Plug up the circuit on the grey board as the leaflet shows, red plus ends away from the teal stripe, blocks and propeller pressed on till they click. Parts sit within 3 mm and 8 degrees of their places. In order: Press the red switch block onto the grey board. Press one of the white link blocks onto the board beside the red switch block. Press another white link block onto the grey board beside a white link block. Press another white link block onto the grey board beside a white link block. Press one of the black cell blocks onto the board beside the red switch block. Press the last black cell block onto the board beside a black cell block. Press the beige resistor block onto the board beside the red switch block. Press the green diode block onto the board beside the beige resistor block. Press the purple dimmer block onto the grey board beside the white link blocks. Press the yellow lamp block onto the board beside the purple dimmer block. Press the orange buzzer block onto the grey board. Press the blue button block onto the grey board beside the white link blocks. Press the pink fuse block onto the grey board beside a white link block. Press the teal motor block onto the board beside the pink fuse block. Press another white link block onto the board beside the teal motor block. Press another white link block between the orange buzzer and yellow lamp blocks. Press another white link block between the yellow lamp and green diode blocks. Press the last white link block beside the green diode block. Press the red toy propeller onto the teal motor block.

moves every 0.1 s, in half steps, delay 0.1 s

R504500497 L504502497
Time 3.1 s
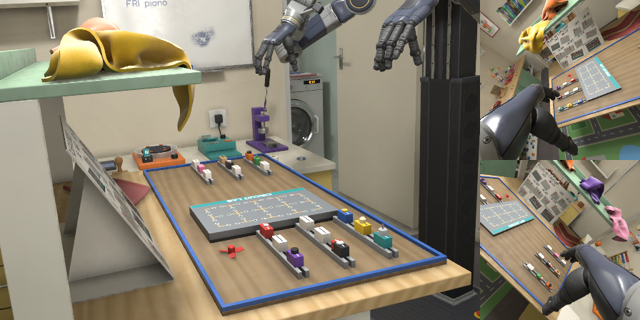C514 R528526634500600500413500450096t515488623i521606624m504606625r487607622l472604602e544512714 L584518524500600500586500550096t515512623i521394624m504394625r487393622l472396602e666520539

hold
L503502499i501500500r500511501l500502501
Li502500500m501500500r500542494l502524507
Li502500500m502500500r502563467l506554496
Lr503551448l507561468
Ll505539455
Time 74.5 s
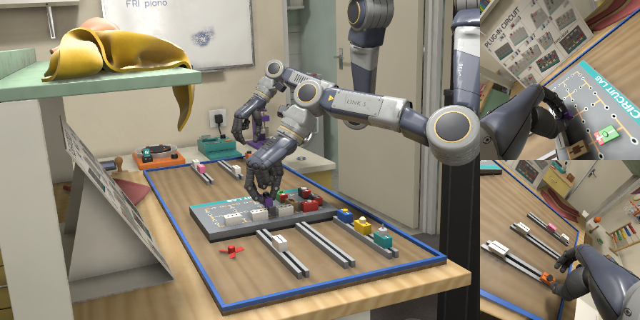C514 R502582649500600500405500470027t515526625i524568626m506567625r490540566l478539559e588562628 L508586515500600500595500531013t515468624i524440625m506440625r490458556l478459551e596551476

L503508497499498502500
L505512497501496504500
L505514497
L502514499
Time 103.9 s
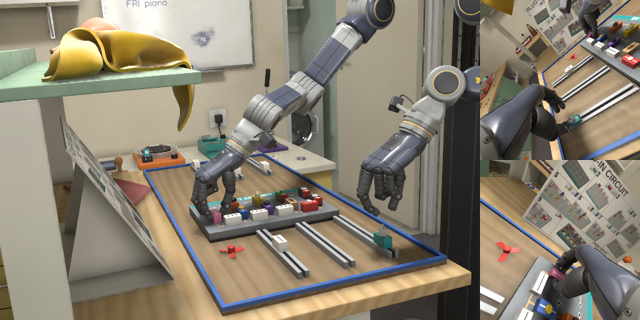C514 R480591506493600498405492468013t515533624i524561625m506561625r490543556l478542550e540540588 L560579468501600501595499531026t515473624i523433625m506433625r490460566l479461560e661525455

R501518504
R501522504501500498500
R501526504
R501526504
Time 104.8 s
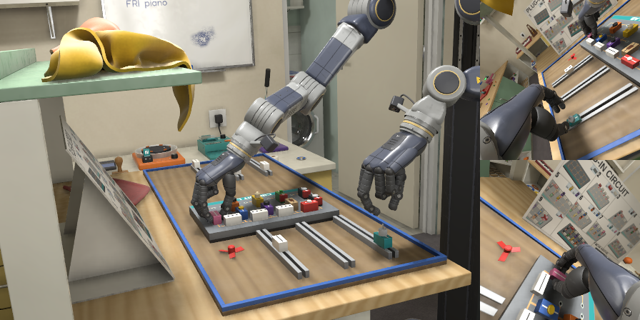C514 R480592505492600497406492468013t514533624i524560625m506560624r490543556l478542550e540540588 L560579469501600501595499531026t515473624i523433625m506433625r490460566l479461560e661525455

R503500505t500498500i500501500m500501500 L499552502e488484482
R505496505t500497500i500502500m500502500 L501554502t500496500i501504500m500504500e485482479
R504484507t500497500i500504500m500504500 L503542503t500495500i500505500m500505500e486488484
R502468515t500497500i500503500 L503528503t500495500i500505500m500505500e490494491
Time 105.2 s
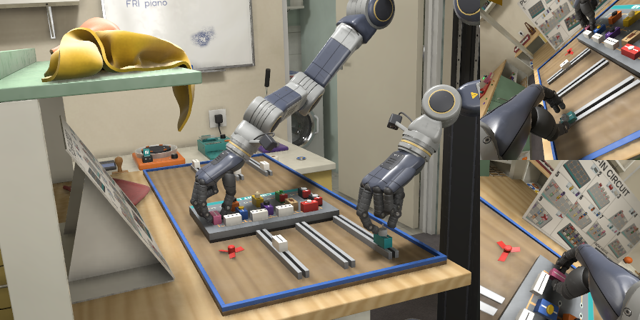C514 R480591506493600498405493468018t514530624i524563625m506563625r490543556l478542550e540541589 L560590468501600500595499531022t515471624i524434626m506435625r490460566l479461560e658522451

R495458540i500502500m500502500 L503516505t500496500i500505500m500505500e493492490
R489462570501500498500t500498500i500502500r500499502l500500502 L501508504t500498500i500505500m500501500e491490489
R483478597m500501500r500498506l500499503 L501506502t500497499i500502499m500501499e494492492
R480492615501500498500m500501500r500499504l501498506 Lt501488496i499504498m500505498r500500498l500499498
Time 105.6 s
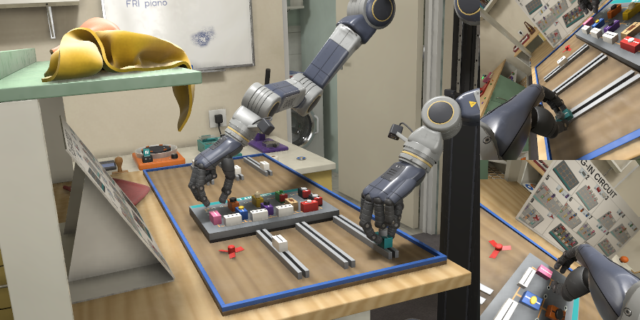C514 R479583516493600498405493468024t514528624i524566625m506566625r490543557l478541551e540544600 L560593469501600500595499531016t515469625i524439626m506438625r490460566l479461560e656521449

R482500624501502496500r500498506l501499503 Lt502480493i498508497m500508496r500500497l500500497
R482502624t501499500r500499505l501498503 L501500502t502479492i498509497m499509496l501500497
R480502621501500498500l501499503e533522567 L501484502i499510497m499510496r500500497l501500497
R480502621501500498500m500501500e532516563 L497464503r500500497
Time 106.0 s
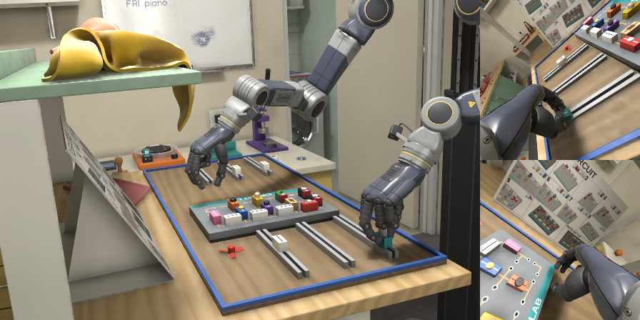C514 R475582539495600499405495469025t514527624i524567625m506567625r490540563l478540556e547549612 L560593469501600500595499531013t515467624i523439625m506439625r490460563l479461557e656521449

R480502623r500500501 L484446512t502481493l500500498
R480502623501500496500r500500501l500500501 L467438522i498511496r500500497l500500498
R480500623l500500501 L437450540
R480502621 L409470555r500499497l500499498e385556488
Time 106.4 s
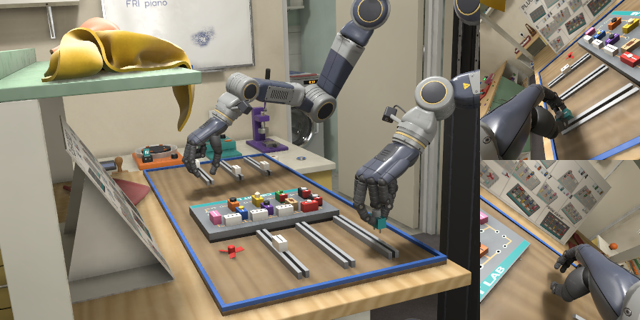C514 R470582569497600499405497469026t515526624i524567625m506567625r490540566l479539559e557553627 L555581472501600500595499531013t515467624i524439625m506439625r491460560l479461554e647520445

R478502621502500499500 L397490562e367560500
R480502623503500497500 L397500564e362546511
R482500624501502496500 L396502566r499499499l500499499e362532519
R482500624 L394500566e363520528
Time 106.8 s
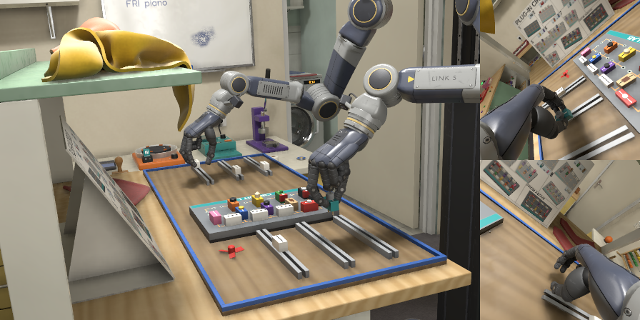C514 R466582592498600500405498469026t515526624i524567625m506568625r490540566l479539559e560553632 L535578483501600500595499531013t515467624i524439625m506439625r491459557l479460552e625529446

R480500621501500498500 L394500566e369508536
R480500621 L394502566r500499499l500499499e378498542
R482500615501500498500 L395502564e384488550
R485500604 L395500564e391480556
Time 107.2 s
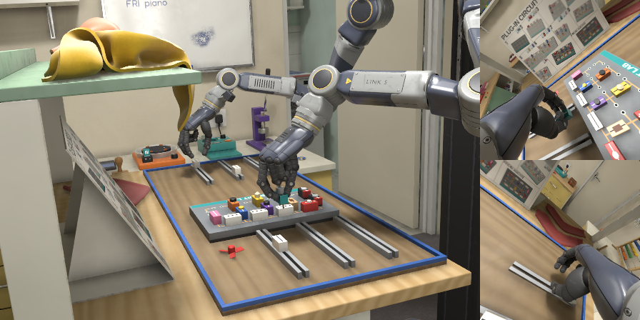C514 R462582619500600500405500469026t515526624i524567625m506568625r490540566l479539559e561550640 L512578498502600500595498531013t515467624i524439625m506439625r490458557l478459551e596531454

R490500572 L393500563e397476564
R495500540502502499500 L395500562e403472570
R500500515 L403500556e417470572
R501498502500500500500 L416498547e432470570
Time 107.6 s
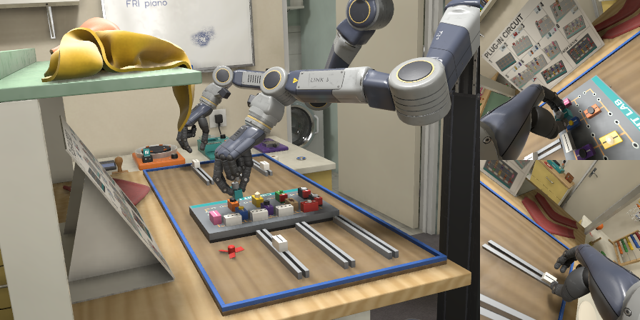C514 R459582636501600500405501470026t515526624i524567625m506568625r490540566l479539559e559546645 L489579512502600500595498531013t515467624i524439625m506439625r490458556l478458551e573527468

L441502531
L467508514
L487522503
L497534497
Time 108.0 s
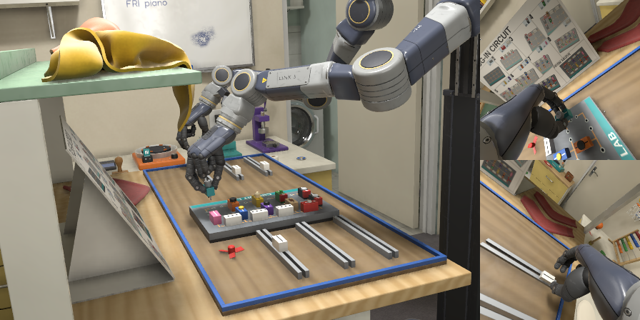C514 R459582636501600500405501470026t515526624i524567625m506568625r490540566l479539559e559546645 L476580521502600500595498531013t515467624i524439625m506439625r490458556l478458551e563523480

L501534496
L503524497499500502500
L502512499
hold
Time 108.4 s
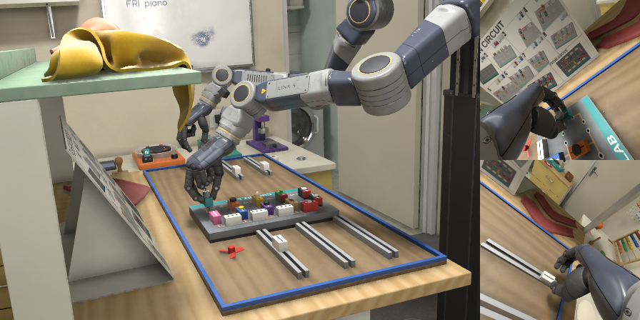C514 R459582636501600500405501470026t515526624i524567625m506568625r490540566l479539559e559546645 L475586520501600500595499531013t515467624i524439625m506439625r490458556l478458551e564525482

hold
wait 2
R503500497
R504500495 L503500497
hold
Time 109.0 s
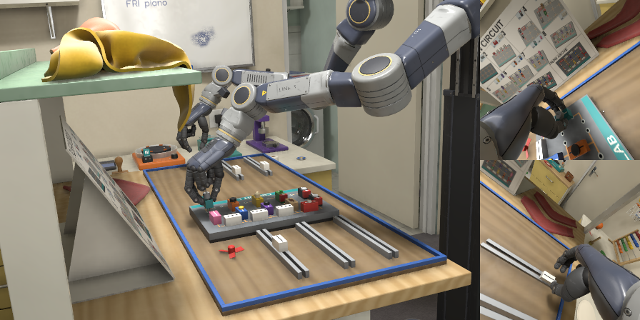C514 R459582636501600500405501470026t515526624i524567625m506568625r490540566l479539559e559546645 L475586520501600500595500531013t515467624i524439625m506439625r490458556l478458551e564525482

hold
hold
L504504499499500502500
L505510497500500508500
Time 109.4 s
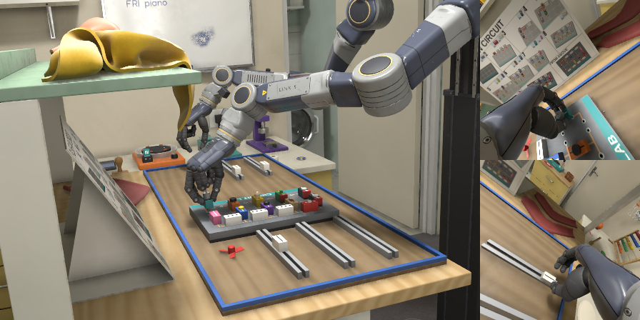C514 R459582636501600500405501470026t515526624i524567625m506568625r490540566l479539559e559546645 L475586520500600499595500531013t515467624i524439625m506439625r490458556l478458551e564526481

L505514497500502508500
L504514499
L504514499499500502500
L502514499
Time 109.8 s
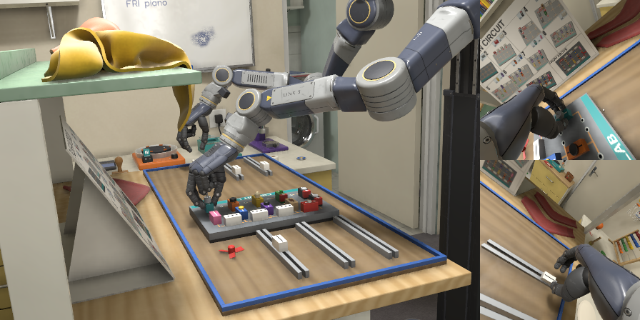C514 R459582636501600500405501470026t515526624i524567625m506568625r490540566l479539559e559546645 L475589520497600499595504530013t515467624i524439625m506439625r490458556l478458551e566527481

L502514499
L502514499
L503516497
L503522497
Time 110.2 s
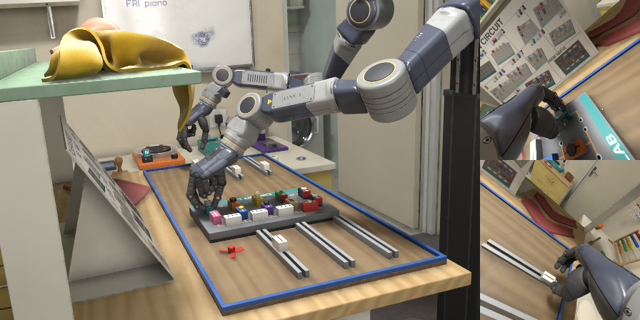C514 R460582636501600500405501470026t515526624i524567625m506568625r490540566l479539559e559546645 L475591520495600499595505530013t515467624i523439625m506439625r490458556l478458551e566528482

L505524497
R501502498 L505526497
hold
L505524497
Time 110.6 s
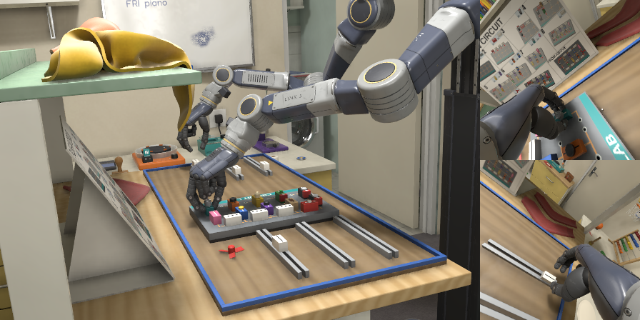C514 R460582636501600500405501470026t515526624i524567625m506568625r490540566l479539559e559546645 L475591520495600499595505530012t515467624i523440625m506440624r490458556l478458551e566529482

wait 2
R499516498 L505512497t501488497i499505499m500505499
R499530496501500502500 L505504497t500499500i500501500m500501500
R499540496 L505500497t500501500i500499500m500499500
R501538498499498502500t500503500i500496500m500496500 L507496498t500502500i500498500m500498500
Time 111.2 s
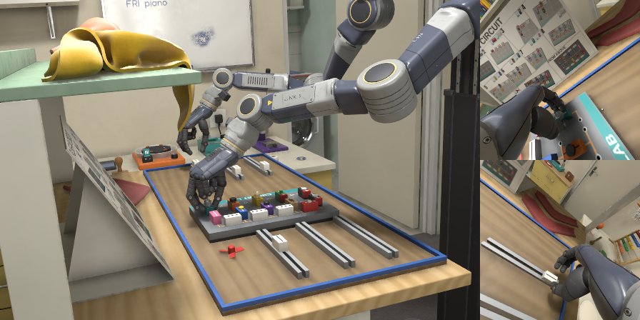C514 R459586635501600501405501470026t515526624i524567625m506568625r490540566l479539559e560548644 L475591520496600499595504530015t515469624i523439625m506439625r490458556l478458551e566529482

R502530499t500504500i500495500 L508482500t500503500i500496500m500496500
R504520499i500495500m500495500 L507466496
R504512499t500503500i500495500m500495500 L515454485m500499499
Rt500503500i500495500m500495500 L526454466i500499500m500499500r500501502l500501501e516486457
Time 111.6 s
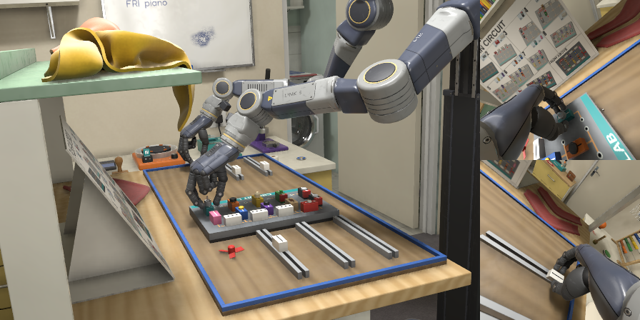C514 R459592635500600500405500469019t515530624i524563625m506564625r490540566l479539559e560549643 L476587520496600499595504530021t515471624i524435625m506436625r490458556l478458551e566528480

R502502499t500503500i499500500m500498500 L547470436501500498500t500501500i500498500m500498500r500502506l501502505e538496438
Rt500503499i499497499m500498499 L566488413501500496500t500502500m500498501l500501504e562510426
Rt501511496i498494497m500495497r500500497l500501498 L577500403501500496500l501502504e579516425
R502498499t502518494i498489497m500491496l501500497 L578502400501500496500r500500502l501502503e588514431
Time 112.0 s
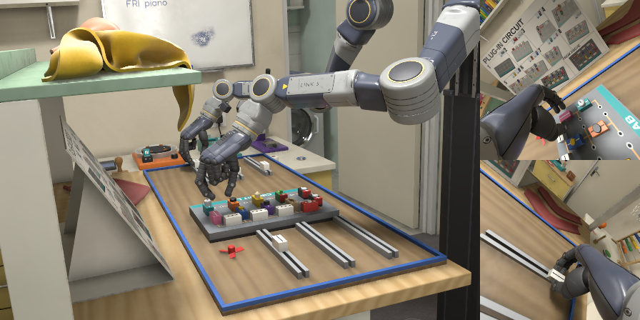C514 R459593635500600500405500469015t515531624i524561626m506561625r490540566l479539559e560549643 L487580505497600499595503530025t515473624i524433625m506433625r490460562l478460555e580529463

R503486497t502519493i498489496r500500497l501501497 L578502400501500496500r500500502l501501503e592510439
R505472489500496500500m500491496r500500497l501501498 L578502400501500496500r500500502e594506448
R511468462500484500500r500500497l501501498e496492507 L575504403501500496500r500500502e591502457
R516470430500470500500m499491496r500500497l500500498e493494502 L568508413501500496500r500500502l500500501e582498467
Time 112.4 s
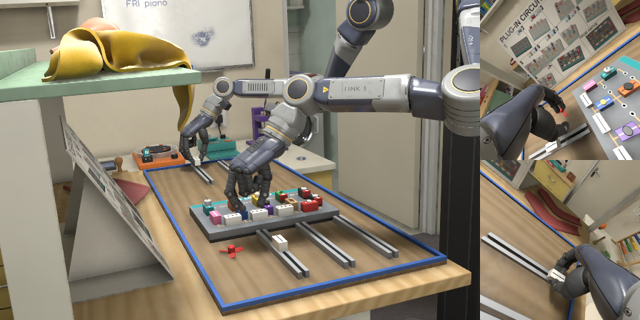C514 R460589633500600500406500466013t515532623i523560625m507560625r490540562l479540556e560548643 L503580483499600500595501531026t514474624i524433625m506433625r490460564l479461558e601531451

R522484400500458500500r500500497l500500498e490498493 L548512439l500500501e555496480
R525496380500450500500e483500485 L526512466l500500501
R527502375500446500500r500501497l500501498e478496481 L512508487
R527502375500446500500e470492481
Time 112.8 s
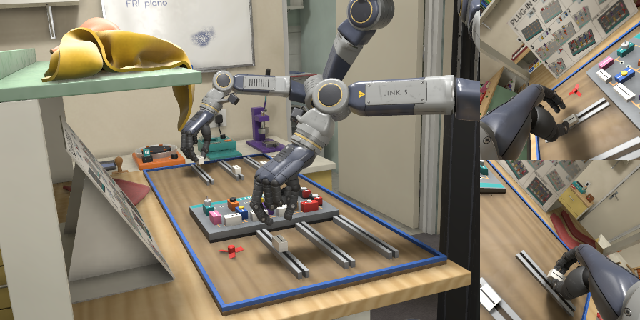C514 R464586610500600501422500438013t515532623i523560625m506560625r490540559l479540553e557548641 L512582471500600500595500531026t514474624i524433625m506433625r490460566l479461559e611531448

R529502377500446500500e463488477 L502500501
R529502375498446499500e458486473
R529502375498446499500t501518494r500501499l500501499e451482467
R527502375500448500500e447478460
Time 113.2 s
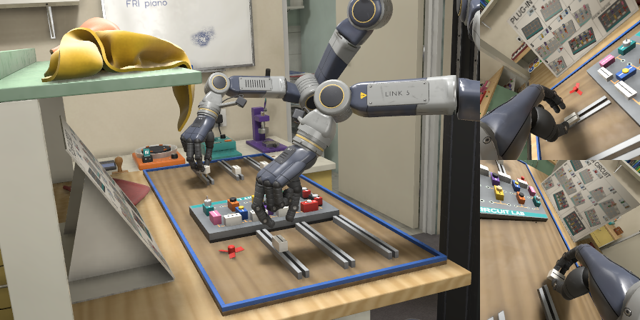C514 R470586583500600501454500411013t515532623i523560625m506560625r490541557l478541552e548545635 L512582471501600500595499531026t514474624i524433625m506433625r490460566l479461559e611531448

R527500375500448500500e444472449 Lm500499500
R529500377498446499500r499501499e443468438
R529500377498446499500e442464425
R529500377498448499500e445458414
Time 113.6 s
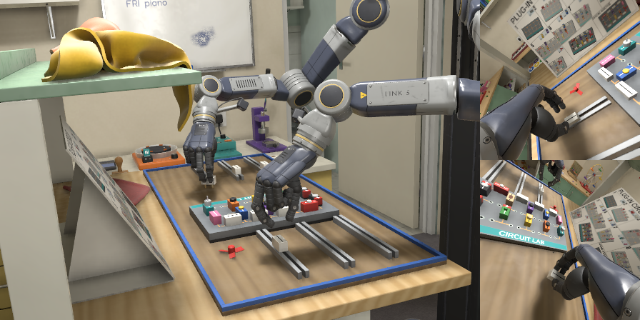C514 R475586556500600501493501400013t515532623i523560625m506560625r490542556l478542551e536539622 L512582471501600500595499531026t514474624i524433625m506432625r490460566l479461559e611531448

R526500387498452499500
R521500402499458502500
R517500432499472502500
R510500463498484499500
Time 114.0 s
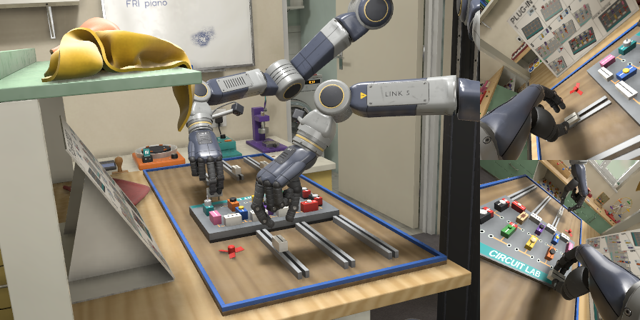C514 R479586534500600501524501403013t515532623i523560625m506560625r489543556l478542551e529532607 L512582471501600500595499531026t514474624i524433625m506432625r490460566l479461559e611531448

R505500489 L501500502
hold
R501502502
hold
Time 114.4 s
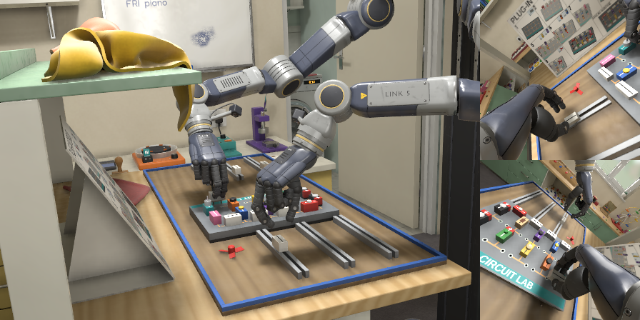C514 R481586529500600500531500405013t515532623i523560625m506560625r489543556l478542551e528529601 L512582471501600500595499531026t514474624i524433625m506432625r490460566l479461559e611531448

hold
R501500502
hold
hold
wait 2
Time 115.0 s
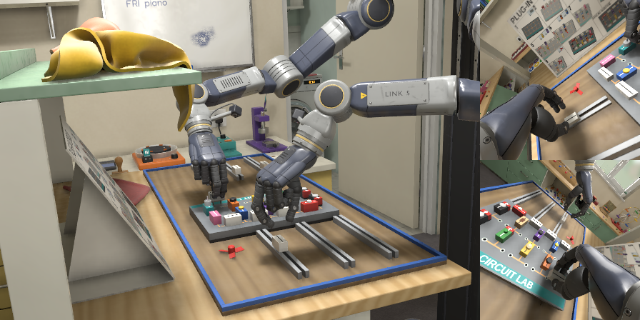C514 R480586529500600500531500405013t515532623i523560625m506560625r489543556l478542551e528529601 L512582471501600500595499531026t514474624i524433625m506432625r490460566l479461559e611531448

hold
R501502504 L501502504
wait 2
R503500503
hold
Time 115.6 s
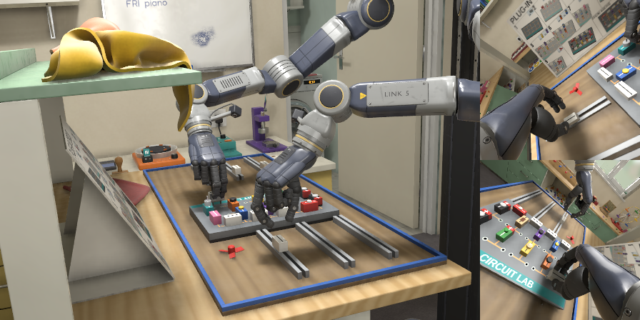C514 R480586529500600500531500405013t515532623i523560625m506560625r489543556l478542551e528529601 L512582471501600500595499531026t514474624i524433625m506432625r490460566l479461559e610531448

hold
R502506501
R502512501
R502514501
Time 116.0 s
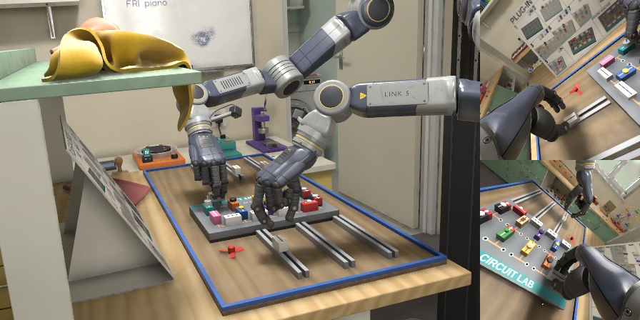C514 R480587529500600500530500405013t515532623i523560625m506560625r489543556l478542551e528530601 L512582471501600500595499531026t514474624i524433625m506432625r490460566l479461559e610531448

R502514501
R504516501
R504516501
R501514502
